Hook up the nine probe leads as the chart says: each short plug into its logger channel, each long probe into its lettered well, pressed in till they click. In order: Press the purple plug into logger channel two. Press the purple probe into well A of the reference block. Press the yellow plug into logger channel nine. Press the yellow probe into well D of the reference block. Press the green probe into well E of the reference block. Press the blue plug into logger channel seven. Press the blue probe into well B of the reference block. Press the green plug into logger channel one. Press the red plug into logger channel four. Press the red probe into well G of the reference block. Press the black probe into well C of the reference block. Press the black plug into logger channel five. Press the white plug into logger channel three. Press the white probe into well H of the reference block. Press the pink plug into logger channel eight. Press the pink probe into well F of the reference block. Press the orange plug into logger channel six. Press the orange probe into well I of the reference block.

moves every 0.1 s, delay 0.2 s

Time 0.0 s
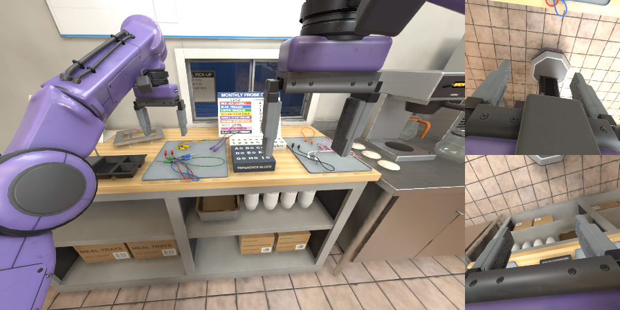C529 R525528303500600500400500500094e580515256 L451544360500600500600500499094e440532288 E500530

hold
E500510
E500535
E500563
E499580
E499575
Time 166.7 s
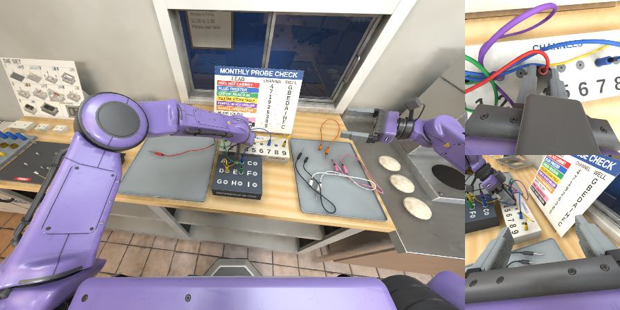C550 R599594364419528552546475585094e632569254 L515635379524582552591499459020e447546305 E500552

L498493499
L496486494
L494479490e491481492
L493475486e488479491
L492474485e487479490
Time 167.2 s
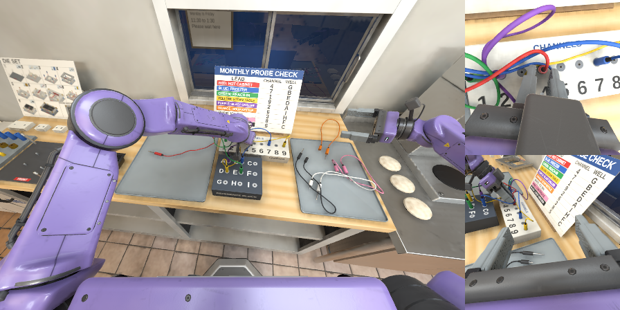C551 R599594364419528552546475585094e631569252 L514630376524582552591500459021e445541302 E500552

L493478487e489482491
L495484491e492487493
L498491495e495493496
hold
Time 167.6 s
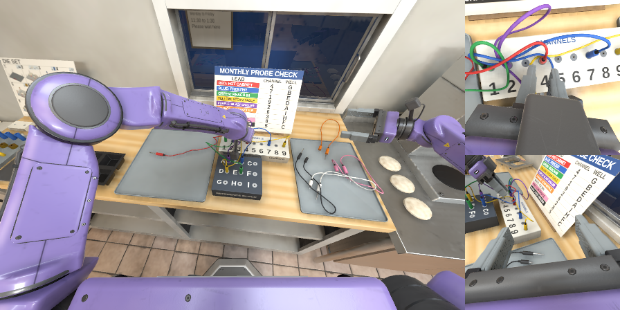C551 R599594364419528552546475585094e632569253 L512623372524582553591500459021e441535299 E500552

hold
L499499500
hold
L499499499
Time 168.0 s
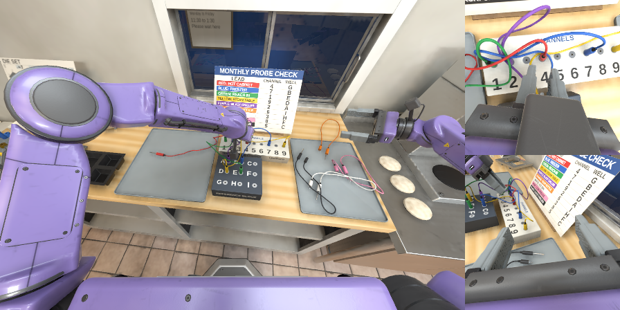C551 R599594364419528552546475585094e631569253 L511622371523582552591500459021e441534298 E500552

L499496497
L498492495
L495484490
L492477485500500501506
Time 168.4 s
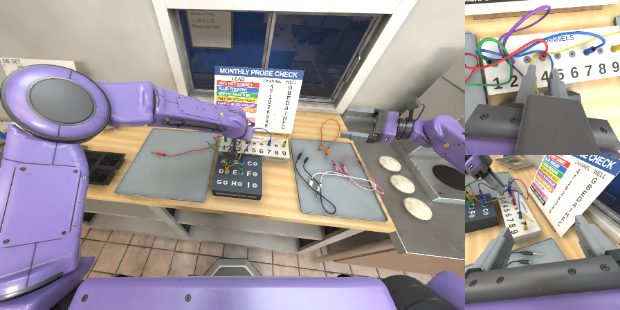C551 R599594364419528552546475585094e631569253 L511620370523582552591500459021e440533297 E500552

L488469484500503507500
L482467485500506514500e487484486
L473472489500510523500e489488489
L463479493499513530500e491492492
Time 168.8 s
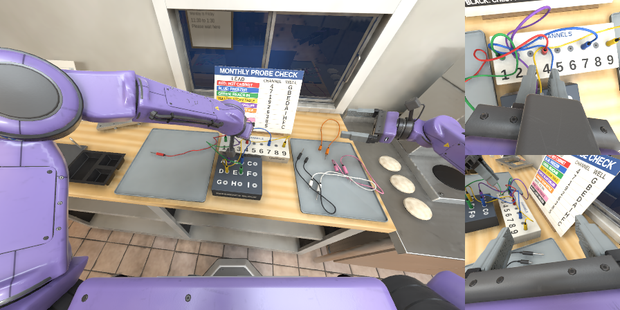C551 R599594364419528552546475585094e631569253 L506609365517584552589509455026e436526293 E500552

L453489497497516534500
L447496500494517535500
L442504501492517535500
L440508501491517535500e494504503
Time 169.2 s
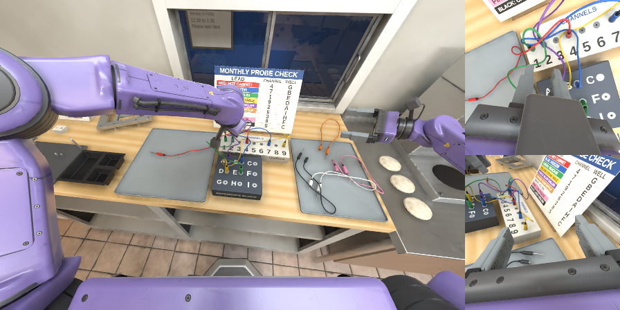C551 R599594364419528552546475585094e631569253 L492605363496587549572536441027e433524290 E500552

L438513501489518534500e492507506
L437517501487518534500e492509507
L437521501485518533500e495511509
L437523501484518533500e496513510
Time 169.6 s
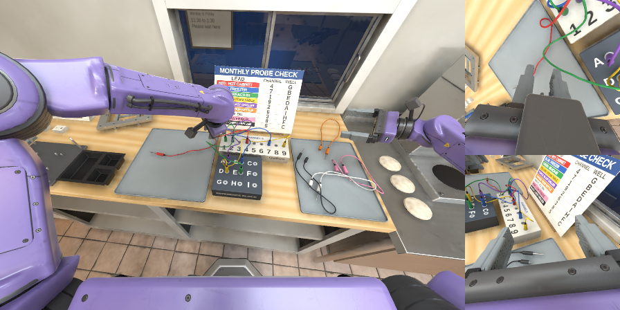C551 R599594364419528552546475585094e631569253 L471609364470586542538551423027e430526292 E500552

L438525501482518532500e497515512
L440527501480517532500e499517513
L443529500479516531500e502521515
L446531500478516530500e504523516
